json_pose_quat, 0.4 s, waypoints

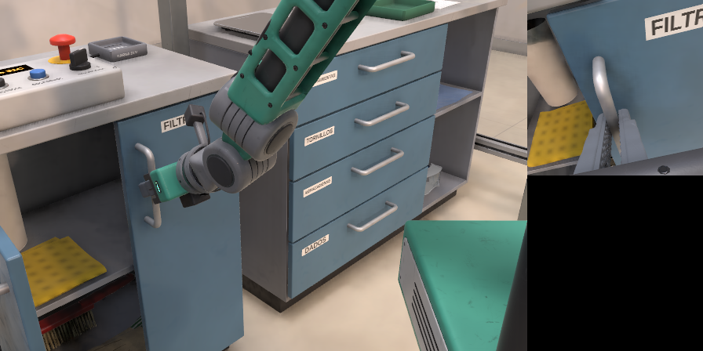R 496 523 556, 62 61 -50, 70 -71 0, 12. Camera -313 316 995, 89 2 -46, 2 -100 -1
{"arm": {"position": [0.496, 0.523, 0.556], "rotation": [0.190, -0.801, -0.329, -0.463], "gripper": 0.012}}

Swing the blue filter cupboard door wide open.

{"arm": {"position": [0.480, 0.498, 0.557], "rotation": [0.193, -0.798, -0.335, -0.461], "gripper": 0.008}}
